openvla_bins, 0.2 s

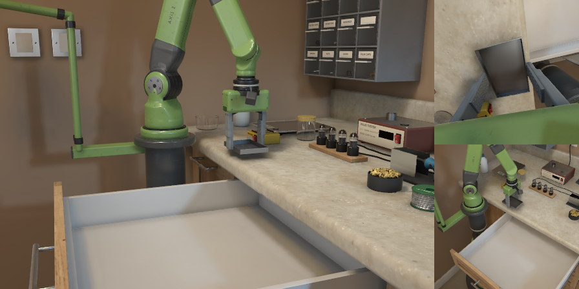R 72 1 1128, 0 98 21, -94 7 -33, 74. Camera 1172, 0 -98 -21

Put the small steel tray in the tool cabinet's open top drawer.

122 116 107 128 128 128 156
